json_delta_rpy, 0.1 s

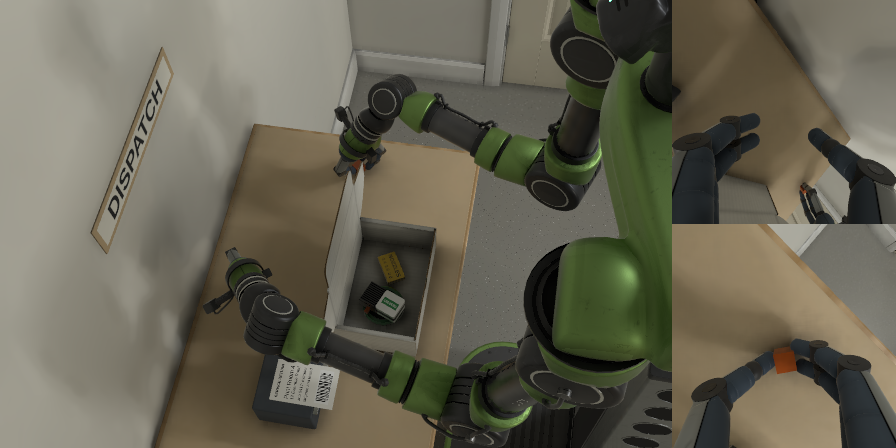R 488 -327 887, 13 -12 -99, -67 -74 0, 16, tips 0 -16 144, 12 15 146, -12 18 145. L 619 16 1003, 30 -36 -88, 57 -68 47, 50, tips 0 34 145, 12 -33 146, -12 -33 146. Base. Camera 192 592 2437, 18 -44 -88, -97 -21 -9

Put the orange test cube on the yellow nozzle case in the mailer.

{"right": {"position": {"x": -6.1, "y": 1.6, "z": 22.8}, "rotation": {"roll": -0.6, "pitch": 0.4, "yaw": -1.8}, "grip": 0.01, "index": {"index_x": 0.0, "index_y": -1.3, "index_z": -0.1}}}
